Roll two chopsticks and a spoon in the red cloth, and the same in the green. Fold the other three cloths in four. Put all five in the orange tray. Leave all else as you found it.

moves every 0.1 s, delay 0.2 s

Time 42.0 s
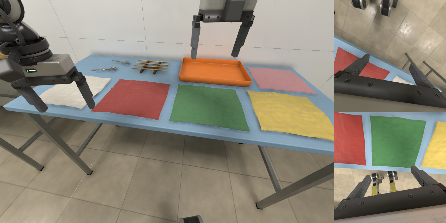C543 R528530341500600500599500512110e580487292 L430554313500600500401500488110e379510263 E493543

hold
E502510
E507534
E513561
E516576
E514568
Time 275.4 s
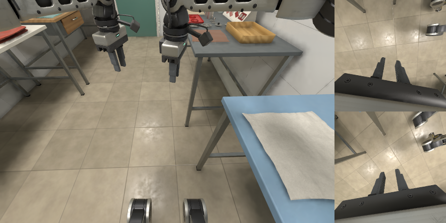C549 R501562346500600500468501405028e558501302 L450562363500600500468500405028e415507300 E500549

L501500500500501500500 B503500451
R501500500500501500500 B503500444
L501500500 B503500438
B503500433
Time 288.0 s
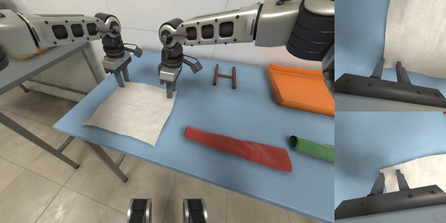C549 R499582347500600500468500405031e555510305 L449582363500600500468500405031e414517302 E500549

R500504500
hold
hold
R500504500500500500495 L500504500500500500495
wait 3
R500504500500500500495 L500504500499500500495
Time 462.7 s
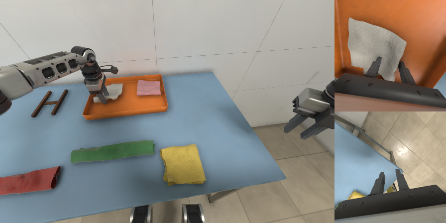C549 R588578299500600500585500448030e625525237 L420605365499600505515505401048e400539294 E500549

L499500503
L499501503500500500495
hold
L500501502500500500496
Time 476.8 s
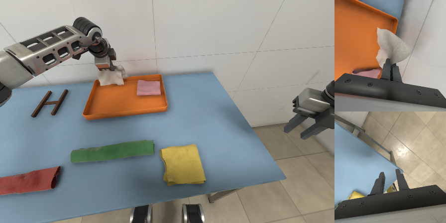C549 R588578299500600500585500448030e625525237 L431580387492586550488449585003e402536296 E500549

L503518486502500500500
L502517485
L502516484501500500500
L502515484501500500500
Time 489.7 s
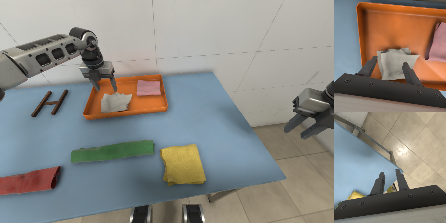C549 R588578299500600500585500448030e625525237 L426591366498600508600502498070e400533295 E500549

L500501500500500500492
L500501500500500500492
L502501500500500500492
L511502501499498500492
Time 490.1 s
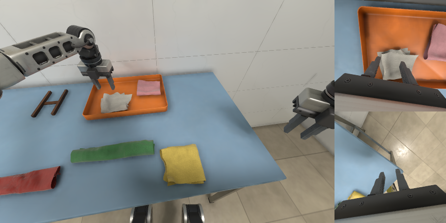C549 R588578299500600500585500448030e625525237 L426590366499600508600501497050e400533295 E500549

L521504501498496500492
L530506502498494499492
L534509502497492499492
L532511502497491499492
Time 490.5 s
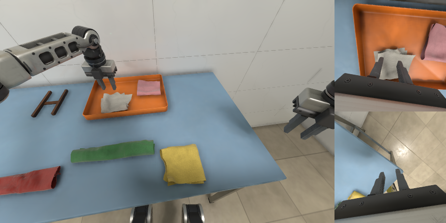C549 R588578299500600500585500448030e625525237 L431591367499600507600501500038e403533296 E500549

L525512501497492499492
L516514500498495500492
L509516500499497500492
L505517500500499500492
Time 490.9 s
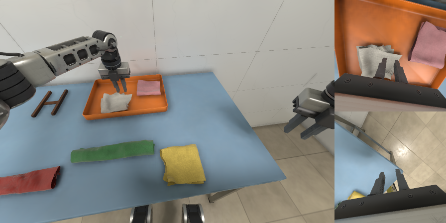C549 R588578299500600500585500448030e625525237 L444596367500600502599500513018e414536301 E500549

L503517500500500500494
L502515499500500500496
L501512500500500500497
L500507500
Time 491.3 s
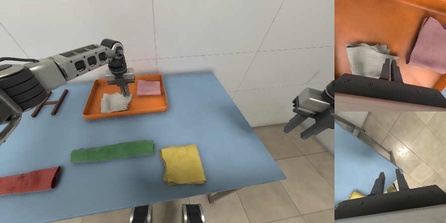C549 R588578299500600500585500448030e625525237 L446602367500600501599500514006e416539301 E500549

L500504500
hold
hold
hold
hold
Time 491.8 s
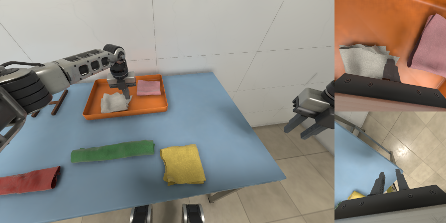C549 R588578299500600500585500448030e625525237 L447605367499600501599500514000e417541302 E500549

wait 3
L500501500
hold
hold
L499500501
L497500502
L495501504
L495500505
L494500506
L494500506
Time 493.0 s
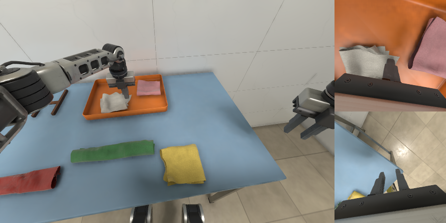C549 R588578299500600500585500448030e625525237 L445605368500600501599500514000e418540302 E500549

L495500505
L495500505
L494500506
L494500505
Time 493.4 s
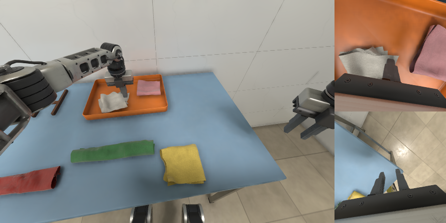C549 R588578299500600500585500448030e625525237 L443605371500600501599500514000e420540302 E500549

L496500504
L497500503
hold
hold
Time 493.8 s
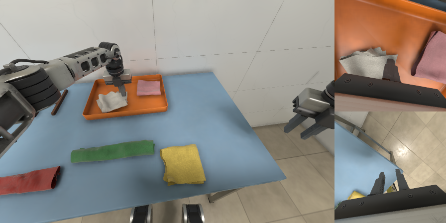C549 R588578299500600500585500448030e625525237 L441605373500600501599500514000e422540303 E500549

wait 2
L500497500
L500493500
L499488500500498500500
L497484499501497499500
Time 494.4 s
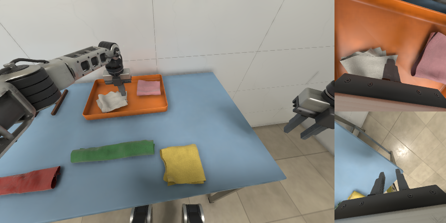C549 R588578299500600500585500448030e625525237 L440605373499600501599500514000e422540303 E500549

L492482497501495499500
L485482495502493500500
L477481494502491500500
L472481492501491500500
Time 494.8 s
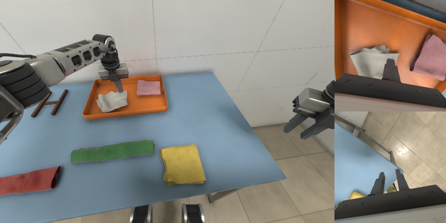C549 R588578299500600500585500448030e625525237 L438598372500600503598499520000e417537302 E500549

L475484492501494500500
L481488494501496500500
L489494496
hold
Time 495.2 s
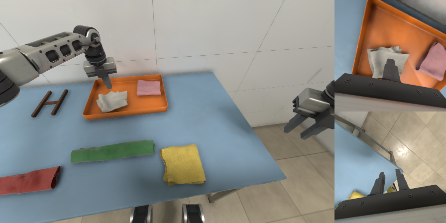C549 R588578299500600500585500448030e625525237 L428590369499600505595499530000e406534298 E500549

hold
hold
hold
L504500497500504500507
L508501494500508500509
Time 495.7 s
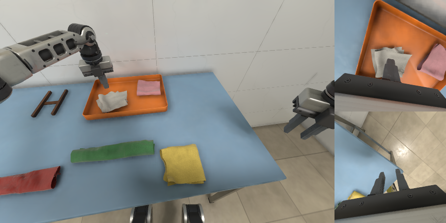C549 R588578299500600500585500448030e625525237 L426589368499600505595499532000e403533297 E500549

L511501490499512501500
L513502488499515501507
L515502488499516501500
L514503489499517501505
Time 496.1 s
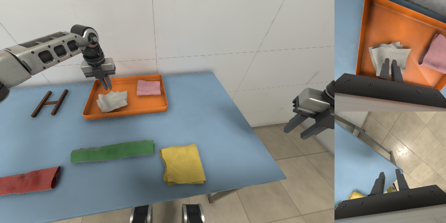C549 R588578299500600500585500448030e625525237 L429590365499600505598500518015e402533296 E500549

L513504490499517501500
L511504491499516501506
L510505492499516501500
L509506492499517500506
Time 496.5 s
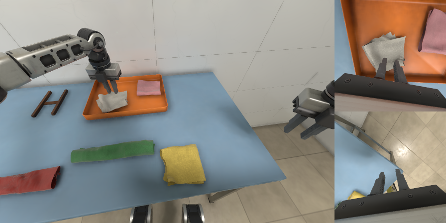C549 R588578299500600500585500448030e625525237 L435591360499600504600502494026e401534295 E500549

L508506493499517500500
L506506495499516501505
L505507496499516501500
L503508497499516501503
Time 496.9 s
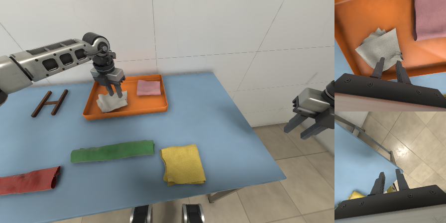C549 R588578299500600500585500448030e625525237 L439593357498600503595502469037e401535295 E500549

L502509499499513501500
L501511500499509501500
L500514500
L500516500500501500500
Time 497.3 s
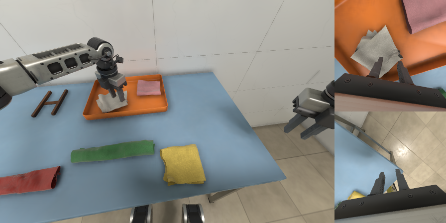C549 R588578299500600500585500448030e625525237 L440598356497600502586503449040e402537295 E500549

L500514500
L500510500
L500507500
hold
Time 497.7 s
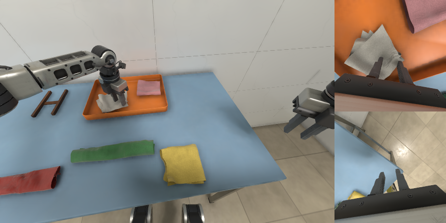C549 R588578299500600500585500448030e625525237 L440603356497600501585503448040e403539295 E500549

L500502500
hold
hold
hold
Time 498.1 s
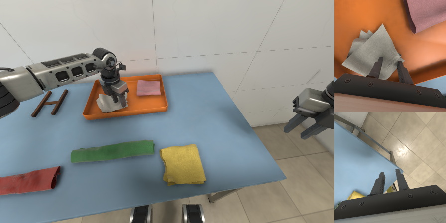C549 R588578299500600500585500448030e625525237 L440605356497600502585503448040e403540295 E500549

hold
L499501500
L499502500
hold
L500502500
L500502500
L500502500
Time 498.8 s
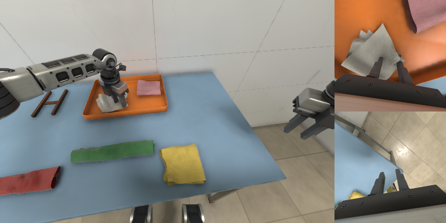C549 R588578299500600500585500448030e625525237 L440605356497600502585503448040e403540295 E500549

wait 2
L499502501500500500506
L497502501500500500513
L496502502
L496502502500500500506
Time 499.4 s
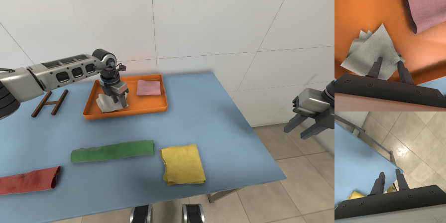C549 R588578299500600500585500448030e625525237 L440605357497600502585503448053e403540295 E500549

L496502502
L496502502500500501507
L496502502
L496502502
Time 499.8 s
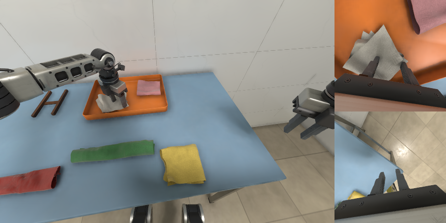C549 R588578299500600500585500448030e625525237 L438605358498600502585503448066e403540295 E500549

hold
hold
hold
L499498500
L499494500500500500497
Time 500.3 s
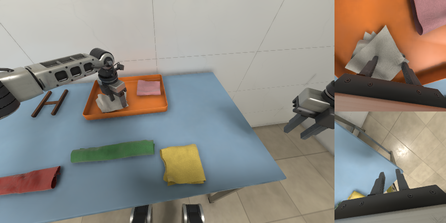C549 R588578299500600500585500448030e625525237 L437605358498600502585503448066e403540295 E500549

L499489500500498500496
L500487500500496500495
L500488501500491500500
L499490501501487500495
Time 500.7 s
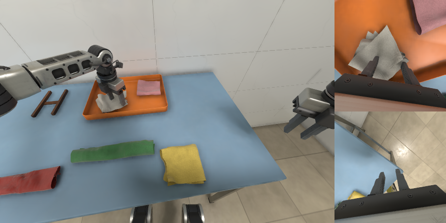C549 R588578299500600500585500448030e625525237 L437602358498600501586503450059e402539295 E500549

L498491502501484499500
L497492502500484499495
L496493502500484499500
L495493503501484499494
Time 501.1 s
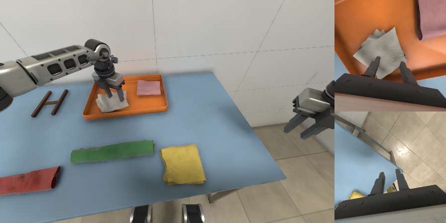C549 R588578299500600500585500448030e625525237 L436598359498600502595502467049e402537295 E500549

L493493503501484500500
L493493504500484500495
L492494505500484499500
L492494505501484499495
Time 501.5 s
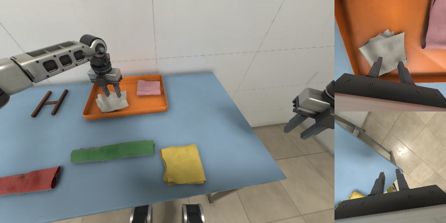C549 R588578299500600500585500448030e625525237 L434595360498600502600502491038e401536295 E500549

L490495505501484499500
L489496506500485499495
L489497506500484500500
L489497506501484500494
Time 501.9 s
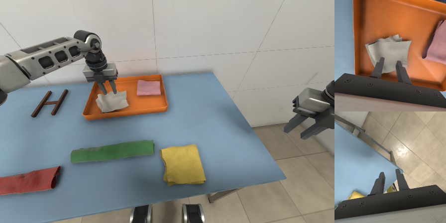C549 R588578299500600500585500448030e625525237 L430592362500600502598500517028e401535295 E500549

L487497507501484499500
L486498507500485499500
L490499506500488500500
L493500504501492500500
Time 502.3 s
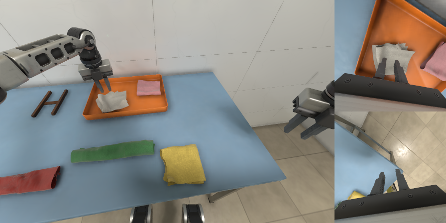C549 R588578299500600500585500448030e625525237 L425591365500600503593499538022e401534295 E500549

L496500503501496500500
L498500501500499500497
hold
L501500500500500500500
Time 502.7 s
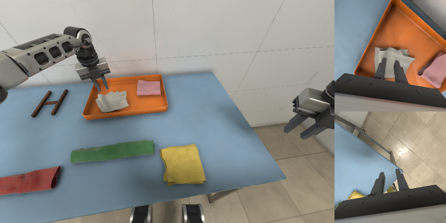C549 R588578299500600500585500448030e625525237 L422591366500600504588498547022e401534295 E500549

hold
hold
hold
L504504496503500502512
L507508493506500504533
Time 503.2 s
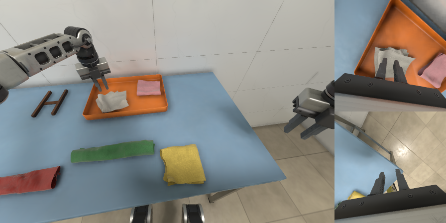C549 R588578299500600500585500448030e625525237 L422591366500600504588498547019e401534295 E500549

L509512490509500506500
L510514490511500506508
L508515493509500505500
L504515497506500503500
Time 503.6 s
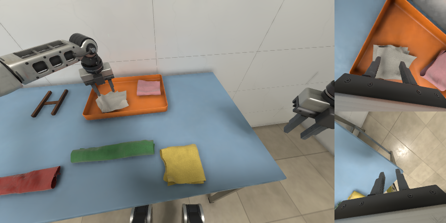C549 R588578299500600500585500448030e625525237 L426596363492598516588499547060e395536291 E500549

L501514500503500502500
L500513500
L500511500
L500509500
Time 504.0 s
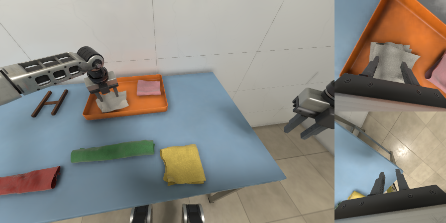C549 R588578299500600500585500448030e625525237 L427601362489597522588500547060e394538290 E500549

L500506500
L500503500
hold
hold
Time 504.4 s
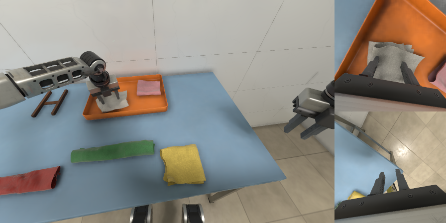C549 R588578299500600500585500448030e625525237 L427604362489597521588500547060e395540290 E500549

hold
hold
hold
L500501500
hold
L500500500
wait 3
L499500503500502500500
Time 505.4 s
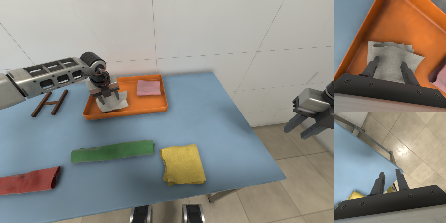C549 R588578299500600500585500448030e625525237 L427605362489597521588500547060e395540290 E500549

L498500508500504500500
L497500512500506500500
L496500514500508500500
L495500515500509500500
L494500515500509500500
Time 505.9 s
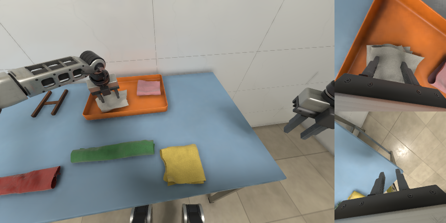C549 R588578299500600500585500448030e625525237 L426605365490597522591500542060e396540291 E500549

L494500515500508500500
L494500515500507500500
L493500515500507500500
L493500515500507500500
